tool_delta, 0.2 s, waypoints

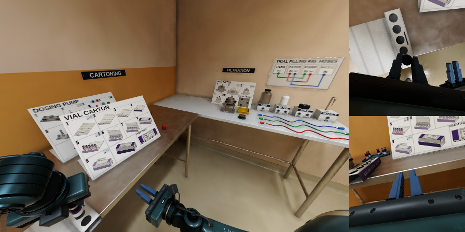R -129 447 292, -86 -1 50, 50 0 86, 14. L -275 348 188, -23 91 35, 84 0 54, 21. Base. Camera 460, 0 41 91, 100 0 0

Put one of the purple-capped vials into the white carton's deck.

R500500500 L489508503500500500497 B500500500
